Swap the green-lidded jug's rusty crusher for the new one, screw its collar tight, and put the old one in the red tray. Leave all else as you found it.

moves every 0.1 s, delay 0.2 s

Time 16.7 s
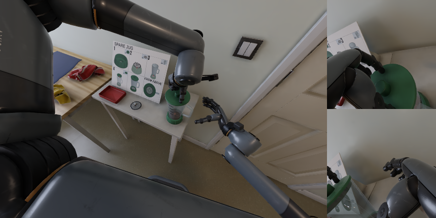C553 R545611333413526542543500590096t517474616i530619616m506620617r481620613e608600208 L516596343499600498529498404046t517496624i527412625m506456573r487460565e442508319

L499506499498441501500e534521507
L499506498498441501500e525524508
L499506498497441501500e519523507
L499506498497441500500e511522507
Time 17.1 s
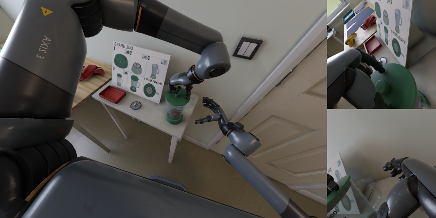C553 R545611333413526542543500590096t517474616i530619616m506620617r481620613e607600208 L516595343499600498592500460046t517496624i527411625m506456573r487460565e460512321

L500506498498441500500
L500506498499442500500
L500506499498441500500
L500506499498441500500
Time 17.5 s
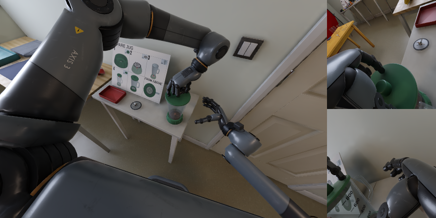C553 R545611333413526542543500590096t517474616i530619616m506620617r481620613e608600208 L516595343499600497590502544047t518497624i527412625m506456573r487460565e465520323

L501506499499441500500e467508506
L501505499499441500500e460500502
L501505500499441500500
L500506500499441500500
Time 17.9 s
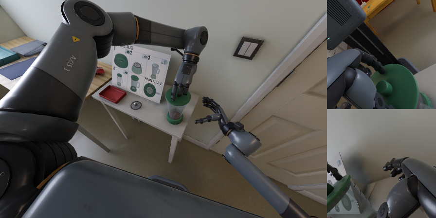C553 R546611333413526542543500590096t517474616i530619616m506620617r481620613e608600208 L517595343499600497525503597047t518499624i527413625m506456573r487460565e455525326

R496501503 L500506500499442500500
R491502505 L500506500500442500500e451488484
R486504508 L501506501500448500500e460486482
R481505509 L500506501499457499500e471488484
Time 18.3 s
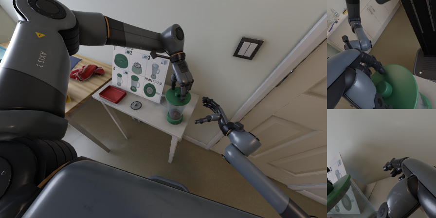C553 R545611334413526542543500590096t517474616i530619616m506620617r481620613e608600209 L517595343499600497443502582048t516499624i527414625m506456573r487460565e436523324

R479505511 L500502501499472499500e482492489
R479505511499500501500 L500496500500488500500
R480504511 L501486500
R481503509 L501475501500500500500
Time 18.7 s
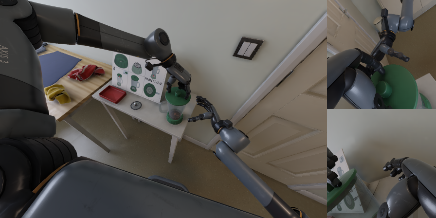C553 R537613337413526542543500590096t517474616i530619616m506620617r481620613e602606213 L517595343500600497406501534047t516498624i527414625m506456573r487460565e423517318

R482501507e489509512 L498473500500509500500
R484501506 L495477501500520500500t500499500
R487501507 L492486503499534500500
R489501506 L490493504499545500500
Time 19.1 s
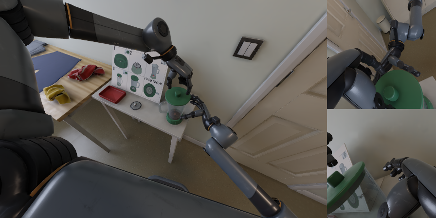C553 R528614341413525541543501590096t517474616i530619616m506620617r481620613e597612219 L516586343499600497407500537046t517497624i527413625m506456573r487460565e422514316

R492501505 L489497504499552499500
R494500503 L489497503500554499500e539507514
L488497503500554500500e540503510
R499499500 L488496503500554501500
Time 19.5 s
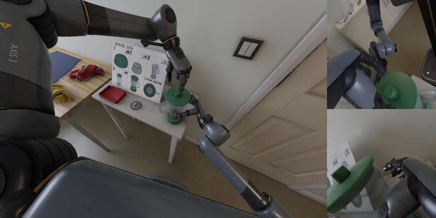C553 R523614343413526541543501590096t517474616i530619616m506620617r481620613e593614221 L512582344500600497446503584045t517496624i527413625m506456573r487460565e432518321

L489496503500553501500
L488497503500553500500
L488497503500554500500e520485494
L488496502501554500500e518472488
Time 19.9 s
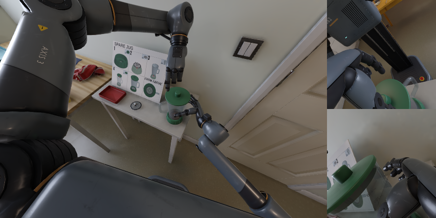C553 R522614344413526541543501590096t517474616i530619616m506620617r481620613e592614222 L507580346500600496522504597045t517496624i527413625m506456573r487460565e446519324

L488495502501554500500e510468484
L488496502501553501500e502469483
L491497502500538501500e500477486
L496499501500517501500e500488492
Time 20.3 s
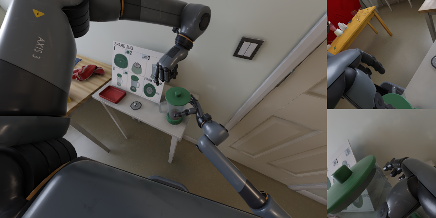C553 R522614344413525541543501590096t517474616i530619616m506620617r481620613e592614222 L502579347500600496585502552045t517496624i527413625m506456573r487460565e452510320

L499500501
hold
Ri500499501m500499501r500497501 L500500500500501500500t500502500i500499500m500500502r500500502
R497501500t500506502i499493504m500493504r501492505 L496499500500516500500t500496500i499504500
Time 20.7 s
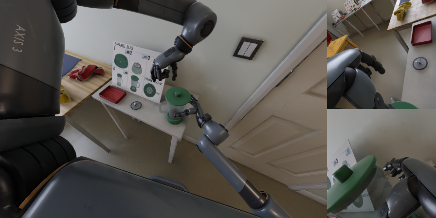C553 R522614344413526541543501590096t517474616i530619616m506620617r481620613e592614222 L499578348499600495598502521045t517496624i527413625m506456573r487460565e452504316

R494503502t500511505i499488507m500488507r501487507 L491497502500537499500t500490500i499510500m500500502
R493503502t500511505i499488507m500488506r501488506 L488495503501550499500
R493502502t500508504i499489505m500488504r501488503 L487495503501553499500t500492500i499510500e463485483
Rt500501501i499488503m500489502r501490501 L487496503500553499500t500492500e456489481
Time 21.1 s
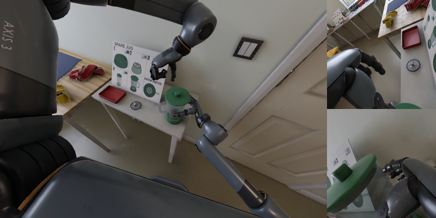C553 R521615344413525541543501590096t517479618i530613620m506614621r481613618e591615223 L497578348498600495600501494039t517493624i527417625m506456575r487460566e448502314

R499501501t500489494i499490501m500489500r501488500 L488496503500553500500t500493500i499507500
Rm500495500r500495500 L488496504500553500500t500493500
Rt500492496i500502500m500495500r500495500 L487496504500553499500t500495499i499511498m500500499r500500499
R499500500t500502501i500496501m500498500r500496500 L487496503500553499500t500499500i500500499r500499500
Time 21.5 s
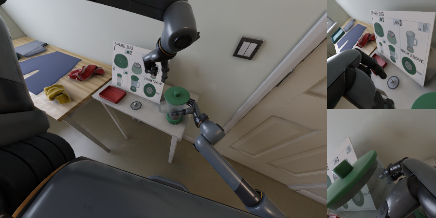C553 R520616345413525541543501590096t517481619i528597625m506598625r483598621e589616224 L492576350498600496566498425024t517482624i526427625m506456575r487460566e429498307

Rt500515506i499487501m500494500r500498500 L487496503500552499500t500499500i500498500m500500501r500500501e445527472
Rt500497499i500501500m500499500 L490496503500542499500m500500501r500500501
Rt500499500i500499500m500498500r500498500 L493497502500529499500
Rt500510504i499490501m500495500 L496499502500516500500
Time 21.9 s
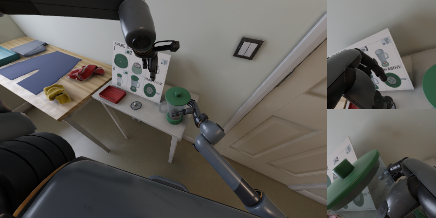C553 R520616345413526541543501590096t517478618i528595625m506594625r483592621e590616224 L488575351498600496492496400018t517478624i525431625m506456574r487459566e404507297

Rt500525508i499482501m500491499 L499500501500506500500
Rt500525507i499483501m500491499 L500500500
Rt500526506i498476498m500483498r500498500
Rt501530504r501493500
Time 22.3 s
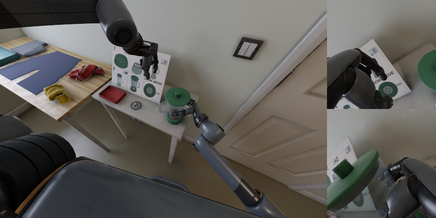C553 R520616345413526541543501590094t517482620i528593625m506591625r483591621e589616223 L486574351498600497464497407018t517478624i526430625m506456575r487460567e397512292

R500498500r501492500
R500494499
R500487499i498475499m500482498 L502505500499500499500
R501481499 L505512499497501497500
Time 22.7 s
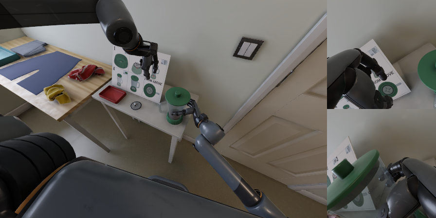C553 R520616345413526541543501590089t517487621i528593625m506591624r484587621e590616223 L486574351498600497464497407018t517478624i526430625m506456575r487460567e397512292

R505480498 L510525499495501493500
R511482495 L515538500493501490500
R522486490t500525503i498474499 L517545500492501488500
R533490485e529479481 L519548500492501487500e510509518
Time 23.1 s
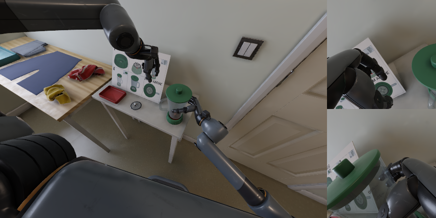C553 R521609345413526541543501590089t517487621i528593624m506591624r484587621e592614225 L488580351503600493463494407018t517478624i526430625m506456575r487460567e398513294

R539493480e532473474 L520549499492501487500
R544495478 L520549499491501487500
R545495478 L518548499491502487500
R545496478 L517547499492501487500
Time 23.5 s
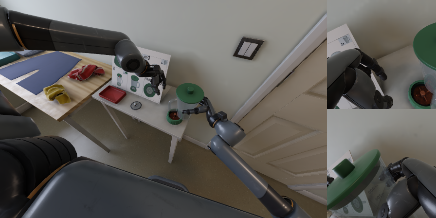C553 R533605339413526541543501590089t516487621i528593625m506591625r484587621e604606217 L496599350520596480461489409018t517478624i526430625m506456575r487460567e402517302

R545496478 L514538500494500489500
R545496479t500524503i498474499 L510526500496500492500
R536496482 L505513500498500496500
R525498487 L502505499
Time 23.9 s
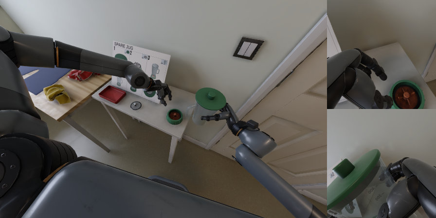C553 R553603329413526541543501590089t516487621i528593625m506591625r484587621e614590203 L504618349536588468458485411018t517478624i526430625m506456575r487460567e407528311

R514499493 L500500500500500499500
hold
Rt501523503i498474499
hold
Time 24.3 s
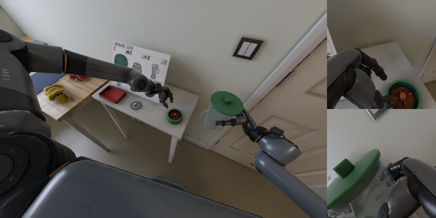C553 R564602324413526541543501590089t516487621i528593625m506591625r484587621e617579196 L506622349539586466457485411018t517478624i526430625m506456575r487460567e407532313

L500500499
L501501498500497500500
R500499500 L502502496500492500500
Rt500522503 L503503495500489501500e520474506
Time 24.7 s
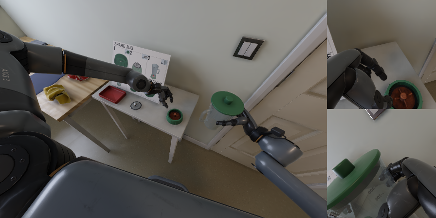C553 R565602323413526541543501590089t517487621i528593625m506591625r484587621e617579196 L506622349539586466457485411018t517478624i526430625m506456575r487460567e406532313

L503503495500489501500e517481505
L503503496501488501500e507496503
L502503496501487501500e499509502
L502503496500485500500
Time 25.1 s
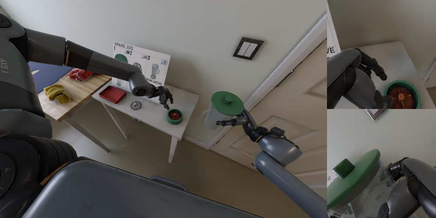C553 R565602324413525541543501590089t517487621i528593625m506591625r484587621e617579196 L507623348543586472470485406018t517478624i526430625m506456575r487460567e412524315

L504505493500479500500
L508507490501473501500
Rt500521503 L510506490501470501500
L509507489501471500500e529513518
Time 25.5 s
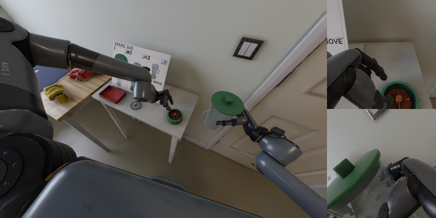C553 R565602324413526541543501590089t517487621i528593625m506591625r484587621e617579196 L508625346547587483493485401018t517478624i526430625m506456575r487460567e412529316

L508509489501472500500e538510519
L507512490500475501500
L505518493500484501500
Rt500520503i498473499 L503523496500494501500
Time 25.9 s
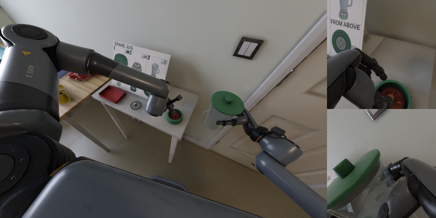C553 R565602324413526541543501590089t517487621i528593625m506591625r484587621e617579196 L512628342548587505534487407018t517478624i526430625m506456575r487460567e423535323

L501521499
L501515500
L501510500
L501506500
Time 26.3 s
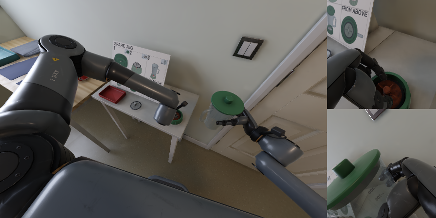C553 R565602324413526541543501590089t517487621i528593625m506591625r484587621e617579196 L513636341546588512547487413018t517478624i526430625m506456575r487460567e432542327

L500503500
hold
hold
Lt500495500i500504500
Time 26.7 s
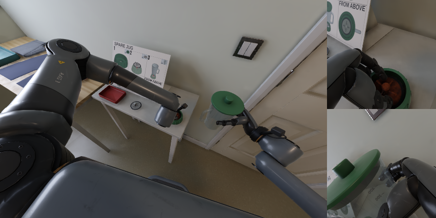C553 R565602324413525541543501590089t517487621i528593625m506591625r484587621e617579196 L514639341546588512547488413018t517478624i526430625m506456575r487460567e433544327

Lt500489500i499509500
Lt500492500
Lt501493498i500507498m500500499r500500499
Lt501487496i499512496m500500497r500500497
Lt502481494i499517493
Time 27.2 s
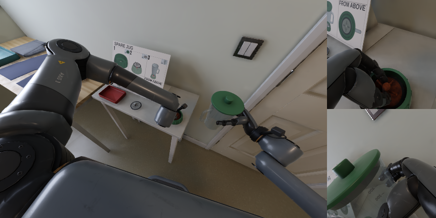C553 R565602324413525541543501590089t517487621i528593625m506591625r484587621e617579196 L514639341546588512547487413006t517470624i525438625m506456575r487460567e433544327

L500498499m500500497r500500497
L500493499t503483494i499516493m500500497r500500497
L499487500m500500497r500500497
L497479501500499500500m500500497r500500497
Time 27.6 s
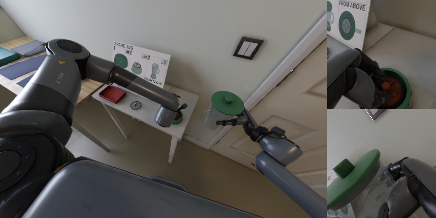C553 R565602324413525541543501590089t517487621i528593625m506591625r484587621e617579196 L514639341546588512547487413001t516466623i525441624m506456572r487460564e433544327

L493475503m500500497r500500497
L482479508500497500500
L469486513500495500500t505483495m500500497r500499497
L456493518500493500500
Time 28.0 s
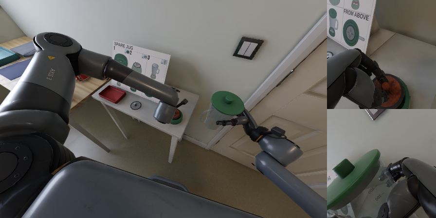C553 R565602324413525541543501590089t517487621i528593625m506591625r484587621e617579196 L512631342546588513548488413001t515466623i525441624m506456568r487460560e429539326

L448498521500491500500m500500497e464489480
L445500523500491500500m500499498r500499499
L445500523500491500500
Ri498473499m500483499 L445500523500490500500
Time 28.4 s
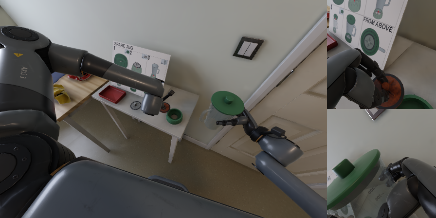C553 R565602324413526541543501590089t517487621i528593625m506591625r484587621e617579196 L495628349544588517557487419001t515466623i525441624m506456565r487459557e415534319

L445500523500490501500
L445500523500490501500
L445500523500491500500
L445500523500491500500e483495478
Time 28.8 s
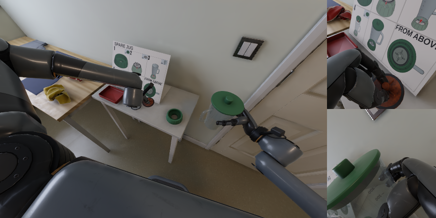C553 R565602324413525541543501590089t517487621i528593625m506591625r484587621e617579196 L472628359541588523568487427001t515466623i525441624m506455564r487458556e401532307

L445500523500490500500
L446499523501490500500t506483494r500499500
L446500522500491500500
L446499523500491500500
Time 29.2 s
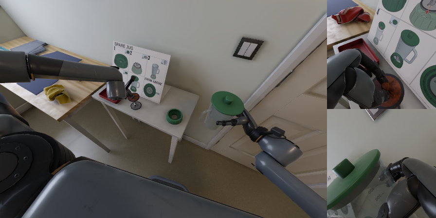C553 R565602324413526541543501590089t517487621i528593625m506591625r484587621e617579196 L448629370537588529577487438001t515466623i525441624m506455564r487458556e393531298

L445499523500491501500
L445500523500490501500
L451501521500491500500
L467506514501494500500
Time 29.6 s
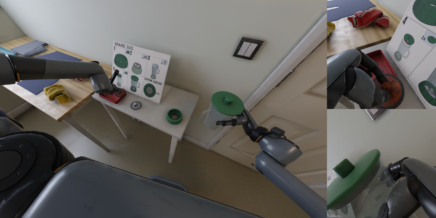C553 R565602324413526541543501590089t517487621i528593625m506591625r484587621e617579196 L424629380533588533585488449001t516466623i525441624m506455564r486457556e389531293

L483509507501497500500
L494507502
hold
hold
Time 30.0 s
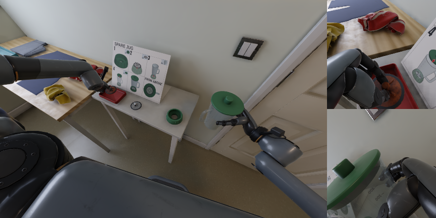C553 R565602324413526541543501590089t517487621i528593625m506591625r484587621e617579196 L409631387530588537589488457001t516466623i525441624m506455564r486457556e389533293

hold
hold
L502507497e503499504
L504515495
L504519496
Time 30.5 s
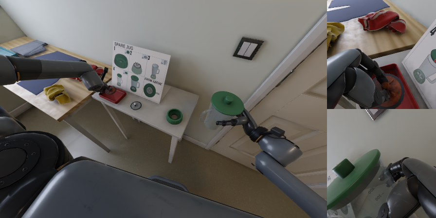C553 R565602324413526541543501590089t517487621i528593625m506591625r484587621e617579196 L409632387529588537590488457001t516466623i525441624m506455564r486457556e389533294

L502521498
L500516499
L499510499
hold
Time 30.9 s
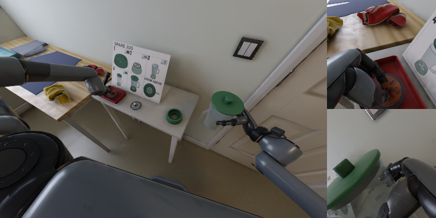C553 R565602324413526541543501590089t517487621i528593625m506591625r484587621e617579196 L410640385529588537590488457001t516466623i525441624m506455564r486457556e391535298

hold
L500500500
hold
Lt504487496i499513495
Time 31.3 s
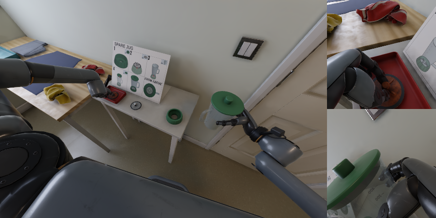C553 R565602324413526541543501590089t517487621i528593625m506591625r484587621e617579196 L410642385529588537590488457001t517466623i525441624m506455564r486457556e392536299

Rt500521503i498473499r500496500 Lt501496499i499504499
Lt500501500i500499500
Lt500501500i500499500
Lt500502500i500499500
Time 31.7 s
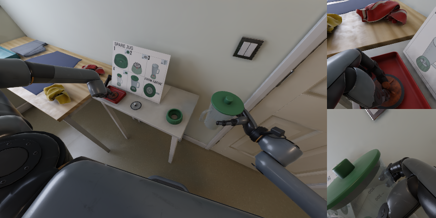C553 R565602324413526541543501590089t516487621i528593625m506591625r484587621e617579196 L410642385529588537590488457002t517466623i525440624m506455564r486457556e392536299

Lt500502500i500498500
Lt500507500i500494500m500500502r500501502
Lt501509500i501491500m500501505r500500504
Li501494500m500502507r500501506
Lm500501507r501504507
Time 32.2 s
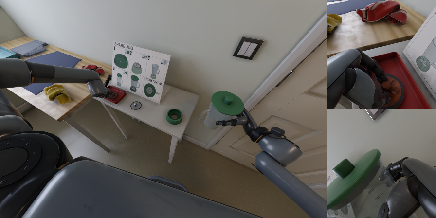C553 R565602324413525541543501590089t516487621i528593625m506591625r484587621e617579196 L410642385529588537590488457010t516472623i525435624m506455565r486458557e392536299

Lm500500506r500503508
Lr500501508
L500499500r500499506
L500495500r500498505
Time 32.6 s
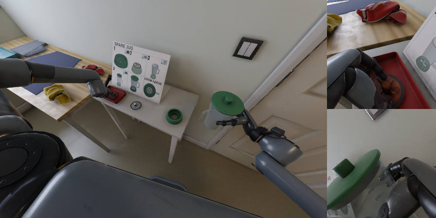C553 R565602324413525541543501590089t516487621i528593625m506591625r484587621e617579196 L410642385529588537590488457017t517477623i526430624m506457573r487461566e392536299

L500490500r500499503
L502481498500499500500r500500498
L506475495500498500500r500500496
L516477487500494500500r500500496
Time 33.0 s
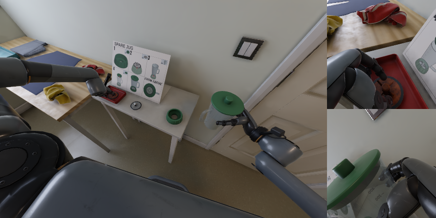C553 R565602324413526541543501590089t516487621i528593625m506591625r484587621e617579196 L410639385529588537590488457018t517478623i526430624m506456574r487460572e392535297

L528482478500490500500
L539488470500487500500r500500499
L546492464500485500500r500500499e510496513
L550494461500483500500
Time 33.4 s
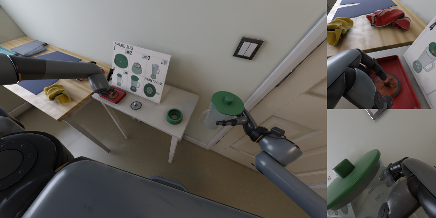C553 R565602324413526541543501590089t516487621i528593625m506591625r484587621e617579196 L419630378525588540594488468018t517478623i526430624m506456574r487460568e390532294

L550494461500483500500
L549494462499483501500
L547494464499484501500
L538496471500487500500
